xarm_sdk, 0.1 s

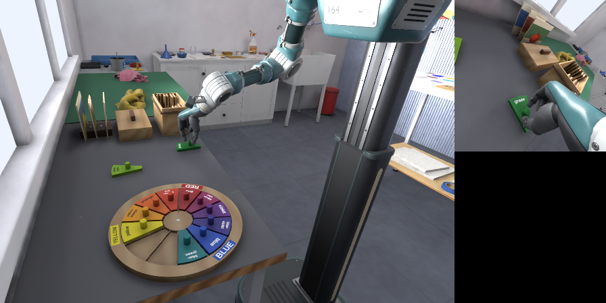R 319 -348 34, 0 0 -100, 49 -87 0, 11, tips 15 28 125, 15 66 126, 6 43 74, -10 40 66, -21 40 59. Base. Camera 573 451 425, -40 -79 -46, -90 42 6
arm.set_servo_cartesian([318.9, -347.9, 34.0, -179.8, -0.1, 29.6])
arm.set_gripper_position(101)
arm.move_thumb(14.7, 28.0, 124.6)
arm.move_index(14.9, 65.6, 125.8)
arm.move_middle(6.5, 43.2, 73.7)
arm.move_ring(-9.7, 39.8, 66.0)
arm.move_little(-21.4, 39.6, 59.1)
base.move(0.0, 0.0, 0.0)

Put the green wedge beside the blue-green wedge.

arm.set_servo_cartesian([319.0, -347.8, 24.7, -179.8, -0.1, 29.6])
arm.set_gripper_position(23)
arm.move_thumb(14.7, 34.0, 124.6)
arm.move_index(15.9, 58.6, 125.8)
arm.move_middle(6.5, 43.7, 73.3)
arm.move_little(-21.2, 39.5, 58.5)
base.move(-0.1, -0.1, 0.0)
